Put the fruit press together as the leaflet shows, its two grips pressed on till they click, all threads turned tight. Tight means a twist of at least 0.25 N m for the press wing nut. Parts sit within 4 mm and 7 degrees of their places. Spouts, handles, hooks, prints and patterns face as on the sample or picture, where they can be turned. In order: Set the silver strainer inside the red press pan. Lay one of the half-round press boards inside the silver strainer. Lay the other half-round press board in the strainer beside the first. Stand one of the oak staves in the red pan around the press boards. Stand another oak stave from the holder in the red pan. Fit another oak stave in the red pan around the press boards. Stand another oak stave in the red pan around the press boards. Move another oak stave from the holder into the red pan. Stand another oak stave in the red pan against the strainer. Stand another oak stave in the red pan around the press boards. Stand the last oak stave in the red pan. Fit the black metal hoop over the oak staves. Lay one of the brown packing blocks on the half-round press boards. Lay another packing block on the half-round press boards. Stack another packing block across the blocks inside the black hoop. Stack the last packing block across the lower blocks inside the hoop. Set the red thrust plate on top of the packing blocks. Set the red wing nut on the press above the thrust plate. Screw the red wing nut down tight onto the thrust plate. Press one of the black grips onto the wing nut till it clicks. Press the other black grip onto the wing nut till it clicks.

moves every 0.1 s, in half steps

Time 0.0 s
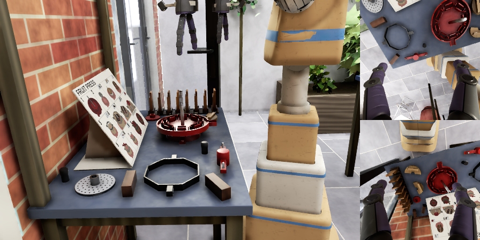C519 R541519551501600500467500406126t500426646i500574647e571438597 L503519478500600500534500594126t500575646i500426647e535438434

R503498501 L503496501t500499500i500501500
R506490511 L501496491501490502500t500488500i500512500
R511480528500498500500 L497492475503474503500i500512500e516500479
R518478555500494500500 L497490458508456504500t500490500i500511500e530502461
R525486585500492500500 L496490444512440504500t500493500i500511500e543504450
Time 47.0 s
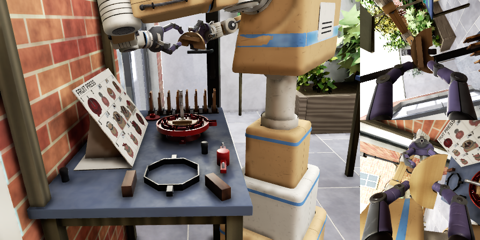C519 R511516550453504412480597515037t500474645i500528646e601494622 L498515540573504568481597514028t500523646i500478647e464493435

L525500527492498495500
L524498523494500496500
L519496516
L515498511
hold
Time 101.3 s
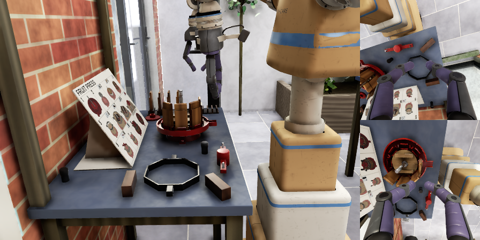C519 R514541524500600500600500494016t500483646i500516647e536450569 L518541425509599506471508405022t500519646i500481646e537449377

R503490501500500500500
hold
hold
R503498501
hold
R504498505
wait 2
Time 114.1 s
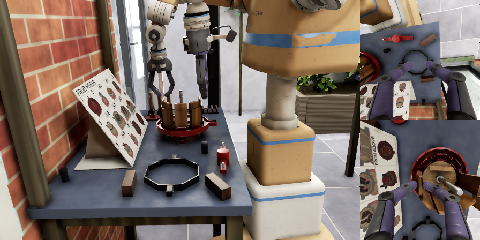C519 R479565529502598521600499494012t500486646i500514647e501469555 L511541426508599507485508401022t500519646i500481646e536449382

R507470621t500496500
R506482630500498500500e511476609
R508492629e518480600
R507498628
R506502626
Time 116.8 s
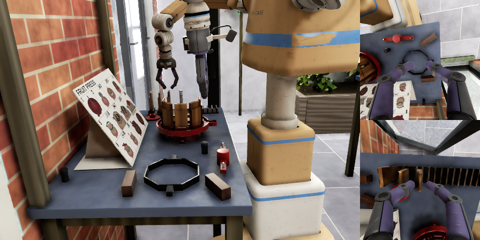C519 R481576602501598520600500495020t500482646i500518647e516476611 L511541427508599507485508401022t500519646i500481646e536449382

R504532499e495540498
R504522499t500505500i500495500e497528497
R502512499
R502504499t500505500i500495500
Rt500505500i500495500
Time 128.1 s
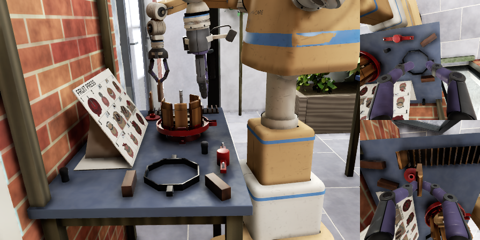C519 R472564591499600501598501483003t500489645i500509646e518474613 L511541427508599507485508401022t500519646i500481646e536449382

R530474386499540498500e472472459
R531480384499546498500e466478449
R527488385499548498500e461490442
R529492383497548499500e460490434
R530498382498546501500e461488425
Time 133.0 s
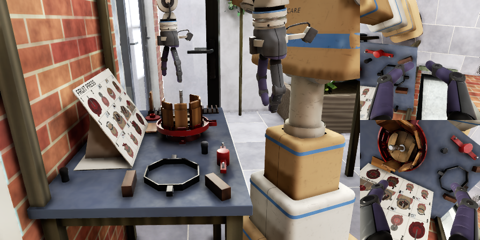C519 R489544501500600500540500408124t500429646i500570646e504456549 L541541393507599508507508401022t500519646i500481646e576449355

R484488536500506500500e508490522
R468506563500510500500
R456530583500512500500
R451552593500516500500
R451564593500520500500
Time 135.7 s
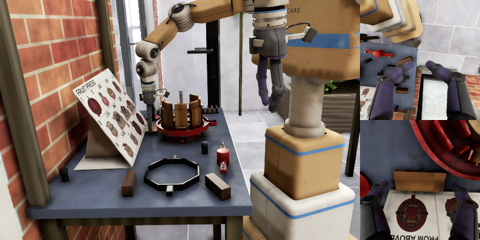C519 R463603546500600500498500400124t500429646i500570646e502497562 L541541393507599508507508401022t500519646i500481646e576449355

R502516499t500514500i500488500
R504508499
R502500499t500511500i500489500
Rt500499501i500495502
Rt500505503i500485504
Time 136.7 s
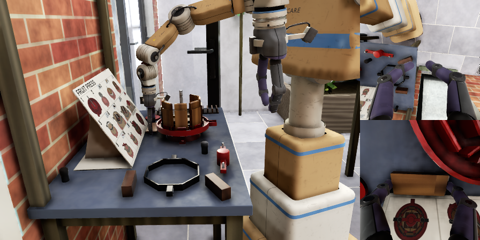C519 R463606546500600500498500400104t500439647i500560648e502498562 L541541393507599508507508401022t500519646i500481646e576449355

R515480524500508500500
R530478540500518500500
R550478558500528500500
R566480569500538500500
R577484567498542501500
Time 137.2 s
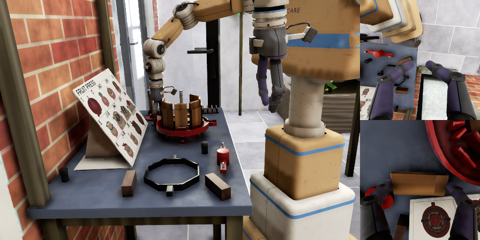C519 R472601558500600500479500402104t500439647i500560648e508494578 L541541393507599508507508401022t500519646i500481646e576449355

R582488559500546500500
R587494551500546500500
R591498543499546498500
R596502534499544498500
R597508526500540500500
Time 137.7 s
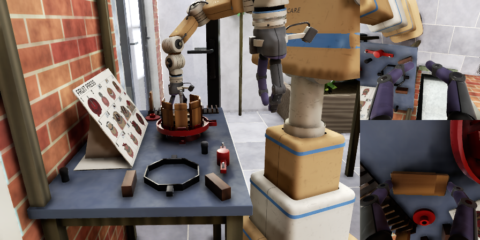C519 R494601570500600500443500418104t500439647i500560648e524493596 L541541393507599508507508401022t500519646i500481646e576449355

R595512515500534500500
R583512505499526498500
R566510499499516498500
R541510495500508500500
R520510497
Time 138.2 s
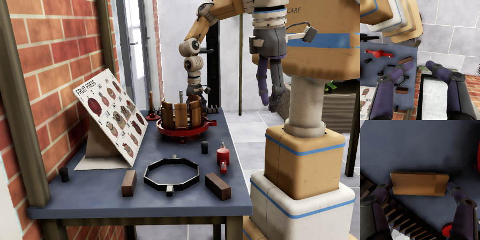C519 R512604572500600500427500432104t500439647i500560648e533493603 L541541393507599508507508401022t500519646i500481646e575449355

R506508498
R500506500
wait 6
R502496499
hold
hold
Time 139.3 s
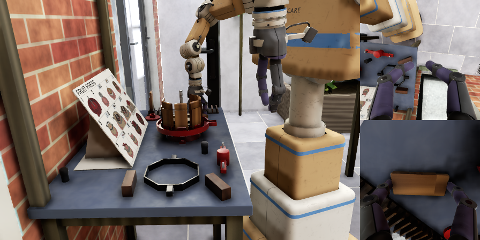C519 R512606572500600500427500432104t500439647i500560648e532494602 L541541393507599508507508401022t500519646i500481646e575449355

hold
Rt500515501i500476501
Rt500507501i500488501
Rt500499500i500501500
Rt500498500i500502500
Rt500497500i500503500
hold
Rt500498500
R502498499
Ri500501500
R504486499500498500500
R504466499502496499500t500501499i500501499
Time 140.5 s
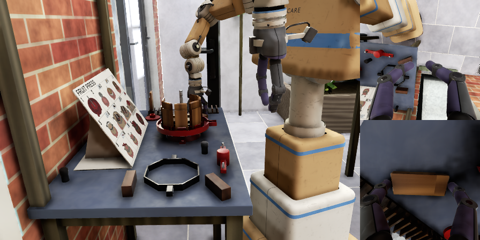C519 R512605572500600500427500431114t500434647i500565647e533494602 L541541393507599508507508401022t500519646i500481646e575449355

R501460497506478493500t500512499i500490499
R500470496511454485500t500512500
R497480493513436478500t500510500i500489500
R495484493514430474500t500505500i500488500
R496486495510430471500t500504500i500488500
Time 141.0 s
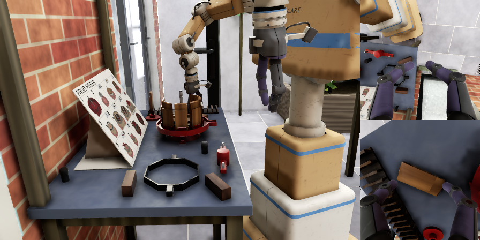C519 R512599572512599510461514409087t500448646i500551647e526493598 L541541393507599508507508401022t500519646i500481646e575449355

R498488494508432469500t500504500i500488500e438502444
R498488494504432466500t500507500i500495500
R495488493504432464500t500508500i500495500
R495490491500432461500t500508500i500496500
R495490491500434460500t500497500
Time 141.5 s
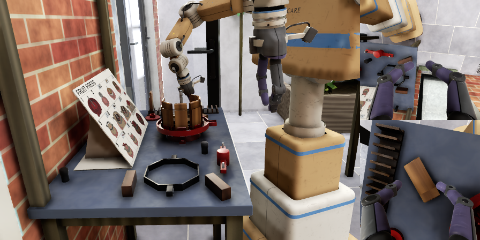C519 R511596571529592526525519405065t500458646i500540647e512495583 L541541393507599508507508401022t500519646i500481646e576449355

R496490491496438461500t500504500i500488499e451504420
R496490491495446463500i500496500e455498419
R495494491495458470500t500512499i500489498e468500431
R496498495496470478500t500502500i500502500e482510453
R499500498497482486500i500506500
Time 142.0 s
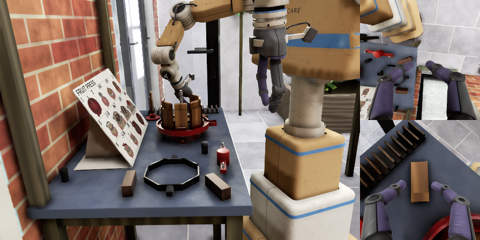C519 R510595569541583538566502425048t500465646i500530646e503495567 L541541393507599508507508401022t500519646i500481646e576449355

Ri500508501
hold
hold
R502500499
R502512499
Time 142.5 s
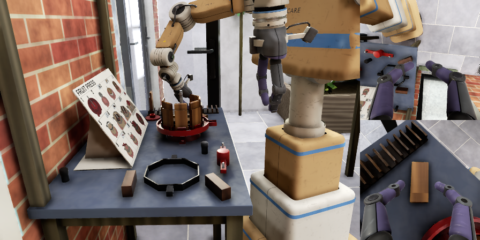C519 R509596569542582539568500427059t500462646i500537647e503496565 L541541393507599508507508401022t500519646i500481646e576449355

R502528499
R504538500
R504538500
R503532501
R503524501t500506500i500494500
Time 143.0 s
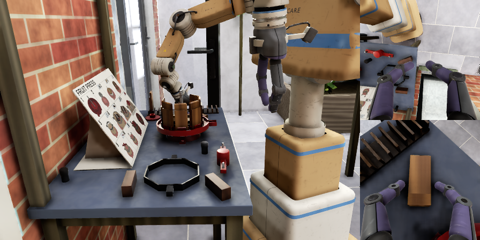C519 R510605569542582539568500427059t500462646i500537647e503503562 L541541393507599508507508401022t500519646i500481646e576449355

R502514499t500512500i500488500
Rt500505500i500496500
Rt500505499i500492499
Rt500510497i500484496
Rt500516495i500476493
R503498501
R503496501t500516496i500477493
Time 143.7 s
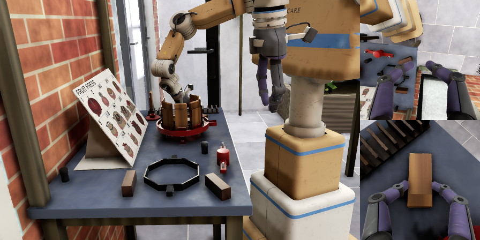C519 R510607569542582539568500427040t500471645i500528646e503504561 L541541393507599508507508401022t500519646i500481646e576449355

R503484501t500515496
R503466501
R502446499
R501432502501500504500
R490424514501506521500
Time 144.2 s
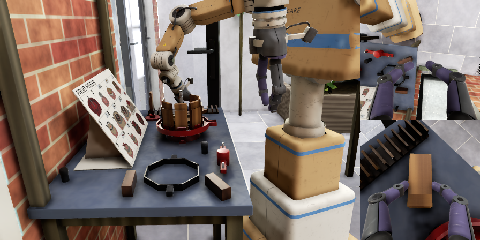C519 R509597569541583539568501427040t500472645i500528646e503497566 L541541393507599508507508401022t500519646i500481646e576449355

R478424527498512539500
R467436536494516553500
R462452542493518556500e562452596
R460466543491520557500
R463474537489520557500
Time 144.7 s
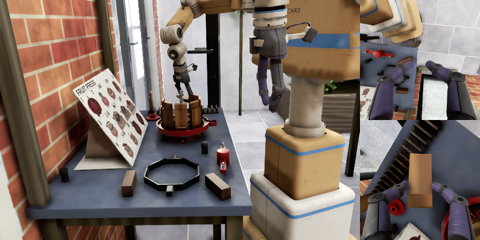C519 R500584578507595531552523418040t500472645i500528646e517484590 L541541393507599508507508401022t500519646i500481646e576449355

R466480534487520556500
R468484533485518557500
R468486535482518556500
R468490535480518555500
R467492536478518555500e622512546
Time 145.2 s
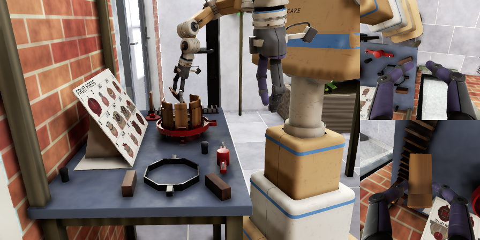C519 R489581587465592519523528407040t500472645i500528646e545488609 L541541393507599508507508401022t500519646i500481646e576449355

R463492539476518556500e602498528
R457494546474516555500e568486515
R452496550474514555500e523488504
R451502552475512552500e477496496
R454510549476508545500e443508489
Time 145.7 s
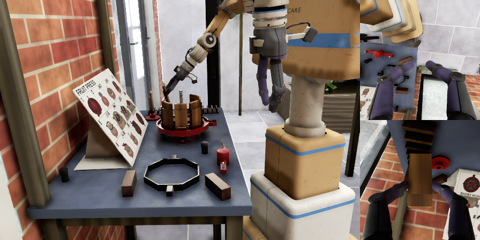C519 R477580598430570509498511401040t500472645i500528646e557486612 L541541393507599508507508401022t500519646i500481646e575449355

R466518534481504535500
R480524516488502524500
R493514503494500513500
hold
R503498497
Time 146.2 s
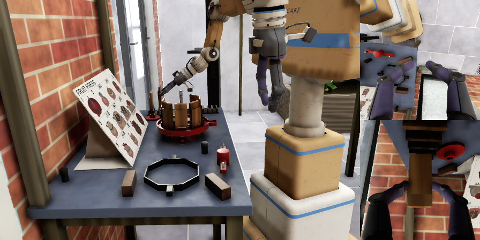C519 R471584603418558505494500400040t500472645i500528646e546491609 L541541393507599508507508401022t500519646i500481646e576449355

hold
R501498497
hold
R501496497
R500496496
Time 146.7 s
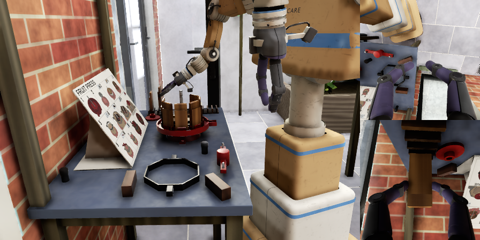C519 R471584603418558505494500400040t500472645i500528646e546491609 L541541393507599508507508401022t500519646i500481646e575449355

hold
hold
hold
R504498499
R503500501498498501500
R503504501
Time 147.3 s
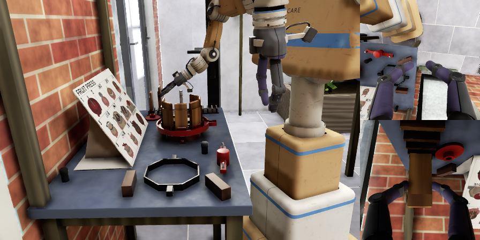C519 R471584603418557504495500400040t500472645i500528646e545492609 L541541393507599508507508401022t500519646i500481646e575449355

R503506501498498501500
R502506499498498501500
R502506499
R504506499
R504508499e496510495
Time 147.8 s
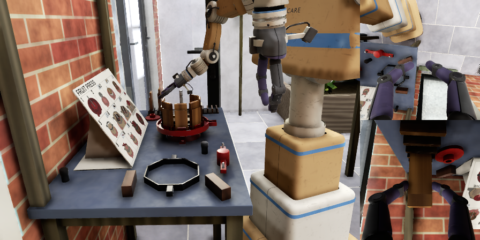C519 R471587603418557502496499400040t500472645i500528646e543493608 L541541393507599508507508401022t500519646i500481646e575449355

R502506499e497512497
R504508499e494512496
R502506499e494510496
R502506499e497512497
R502506499
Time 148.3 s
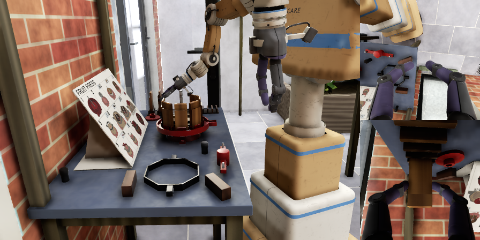C519 R471590603418557502496499400040t500472645i500528646e542496607 L541541393507599508507508401022t500519646i500481646e576449355

R504506499
R502504499
hold
hold
R503498497
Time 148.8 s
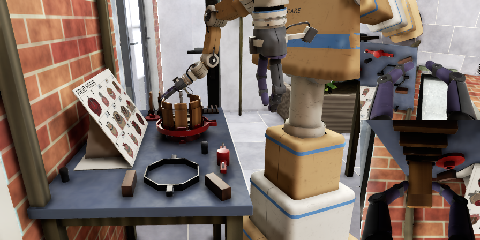C519 R471591603418557502496499400040t500472645i500528646e542497606 L541541393507599508507508401022t500519646i500481646e576449355

hold
Rt500508498i500488497
R502496499t500501500i500500501
Rt500498500i500502500
R502494499t500496500i500504500
Rt500494500i500506500
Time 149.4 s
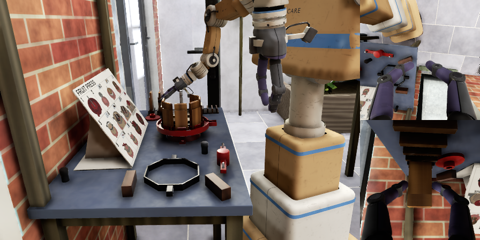C519 R471591603418557502496499400047t500468646i500532646e542497607 L541541393507599508507508401022t500519646i500481646e575449355

R502492499t500494500
R502480499t500497500
R502458499
R504440499504498499500
R502428499510492492500
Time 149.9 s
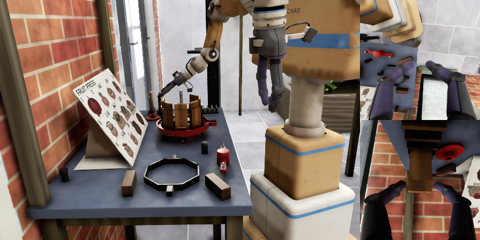C519 R471583603419558503497500400055t500464646i500536647e546491609 L541541393507599508507508401022t500519646i500481646e576449355

R502436499519482482500t500512500i500488500
R499458498533470473500
R499478498539462466500t500512500i500488500
R497484499541458461500t500501500i500497499
R500486500538456460500t500506498i500490497
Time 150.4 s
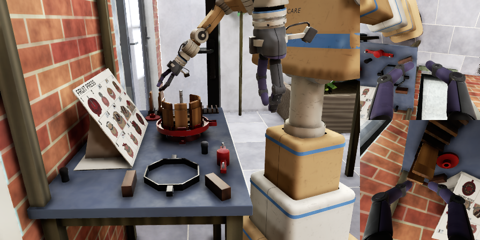C519 R470575603436577501529526408031t500476646i500523646e555481612 L541541393507599508507508401022t500519646i500481646e575449355

R500488500535454461500t500504500i500495500
R502490499531450463500t500503501i500497501
R500490500528448462500t500499501i500502501
R498490501526448460500t500505499i500492498
R497490499524446461500t500501500i500499500
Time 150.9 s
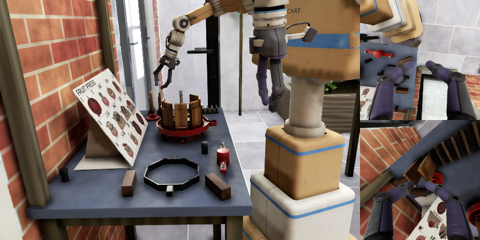C519 R470573603463593500574529440018t500482645i500516646e547484610 L541541393507599508507508401022t500519646i500481646e576449355

R499490498520444463500t500505499i500492498
R499492498516444462500t500499501i500503501
R499492498510446464500i500503501
R499492496507450467500
R500490496505460473500
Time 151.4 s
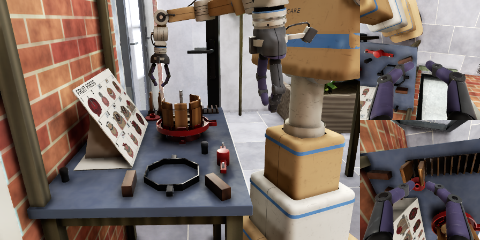C519 R470571603492600499598508484020t500482646i500518646e528490600 L541541393507599508507508401022t500519646i500481646e576449355

R502492495503470480500
R503494497502482489500
R502494499502492495500
hold
hold
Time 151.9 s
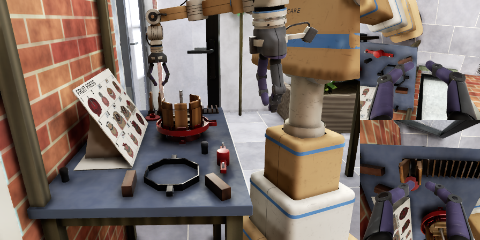C519 R470571603500600499600500495020t500482646i500518646e520489593 L541541393507599508507508401022t500519646i500481646e576449355

R504498499
hold
hold
R506496498
hold
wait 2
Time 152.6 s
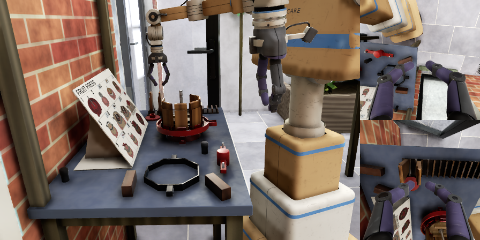C519 R470571603500600500600500495020t500482646i500518646e520489593 L541541393507599508507508401022t500519646i500481646e576449355

R504512499e493500494
R502530499e494504489
R502538499e489512487
R502538499e491514486
R501532497
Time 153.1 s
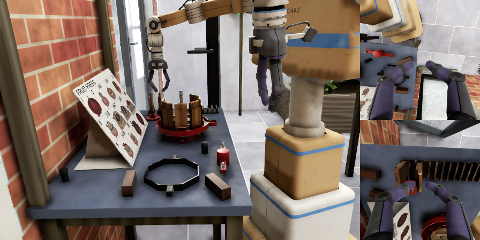C519 R470579603500600500600500495020t500482646i500518646e519491592 L541541393507599508507508401022t500519646i500481646e576449355

R504522499t500505500i500495500
R504510499
R504504499t500506500i500495500
R503498497501500502500t500506500i500495500
Rt500505500i500495500
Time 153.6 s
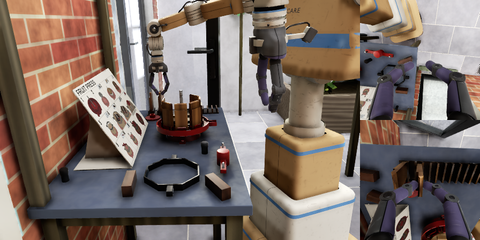C519 R470582603500600500600500495007t500489647i500513647e518492591 L541541393507599508507508401022t500519646i500481646e576449355

Ri500498500
Rt500505497i500492496
R504494499t500511494i500483492
R504482499t500515492i500478488
R504466499i500479489
R504446499
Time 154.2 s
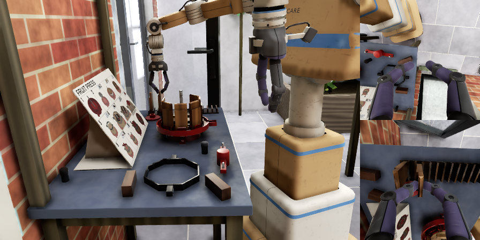C519 R469579603499600500600501495003t500491645i500511646e519491592 L541541393507599508507508401022t500519646i500481646e576449355

R506432493500502500500i500479490e503464507
R511426466500510500500e512456515
R517430436500520500500e516456515 Le495498504
R524446410500528500500e515464511 Le498500505
R529462395499534498500e505472502
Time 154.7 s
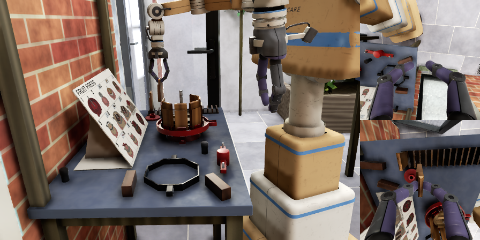C519 R472564593499600500599501483003t500491645i500511646e524481597 L541541393507599508507508401022t500519646i500481646e575448355

R531472384499540498500e492476490
R529480383499546498500e483472483
R528488381497548499500e476470475
R530492380497548499500e468470467
R530498380497546499500e460476457
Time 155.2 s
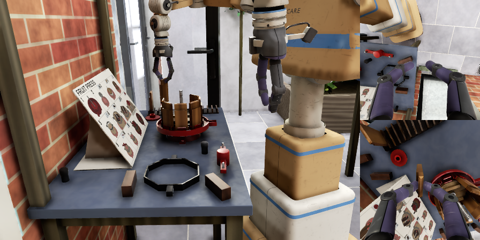C519 R479560564499600501585501447003t500491645i500511646e520475593 L541541393507599508507508401022t500519646i500481646e576448355

R529502383497542499500
R525512397497532499500
R522518411497524499500
R516522441497516499500
R511522466498510501500
